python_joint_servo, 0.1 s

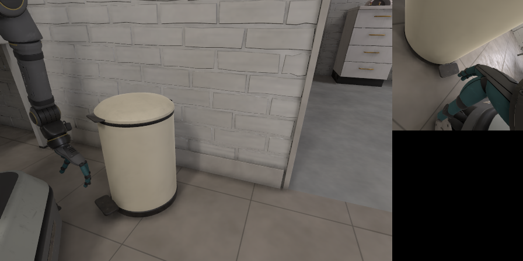R joints -43 75 10 100 105 -33 -21, 292 222 147, -25 10 -96, 72 -64 -26, 81, tips 13 -10 103, 17 89 104, 3 90 105. Torso joints 101. Camera 405 -489 599, 37 83 -43, 91 -41 0
arm.servo_j([-0.751, 1.309, 0.169, 1.742, 1.827, -0.575, -0.368])
arm.gripper.move(0.081)
arm.move_thumb(0.013, -0.010, 0.103)
arm.move_index(0.017, 0.089, 0.104)
arm.move_middle(0.003, 0.090, 0.105)
torso.move(0.101)

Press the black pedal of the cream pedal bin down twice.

arm.servo_j([-0.783, 1.232, 0.210, 1.828, 1.850, -0.609, -0.331])
arm.move_index(0.017, 0.090, 0.104)
arm.move_middle(0.003, 0.089, 0.105)
